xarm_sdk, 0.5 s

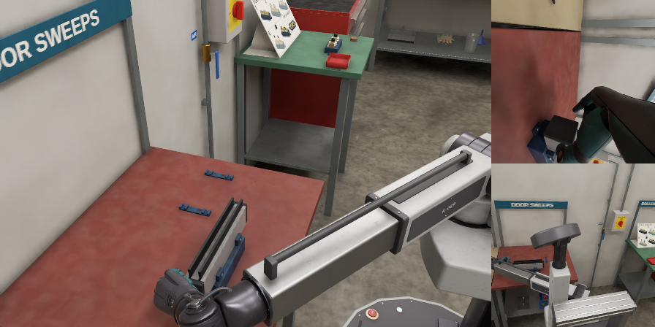R 621 459 95, -3 -81 -59, 100 -3 0, 39, tips 15 8 122, 15 87 123, 7 36 86, -8 31 78, -18 32 70. Base. Camera 322 1009 834, 25 -79 -56, -95 -30 0
arm.set_servo_cartesian([621.0, 458.8, 94.8, -180.0, 53.8, 88.1])
arm.set_gripper_position(353)
arm.move_thumb(15.0, 7.9, 121.9)
arm.move_index(15.2, 86.8, 122.6)
arm.move_middle(6.7, 36.1, 86.4)
arm.move_ring(-8.4, 30.9, 77.6)
arm.move_little(-18.3, 31.8, 69.7)
base.move(0.0, 0.0, 0.0)

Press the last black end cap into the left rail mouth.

arm.set_servo_cartesian([622.2, 481.6, 184.9, -180.0, 53.8, 88.1])
arm.set_gripper_position(352)
arm.move_thumb(14.9, 7.7, 121.9)
arm.move_index(15.2, 87.0, 122.7)
arm.move_middle(6.7, 36.2, 86.6)
arm.move_ring(-8.4, 31.4, 78.3)
arm.move_little(-17.8, 31.8, 70.4)
base.move(0.0, 0.1, 0.0)
